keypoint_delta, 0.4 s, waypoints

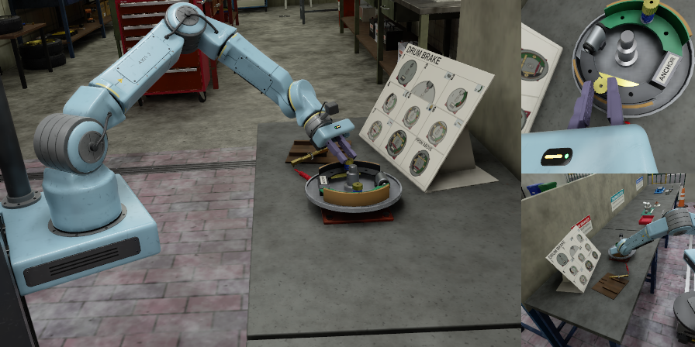R 162 490 1177, 50 58 -64, -79 0 -62, 21. Base. Camera 580, -3 40 91, 100 7 0

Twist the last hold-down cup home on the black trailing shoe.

R526501519435500453462500489
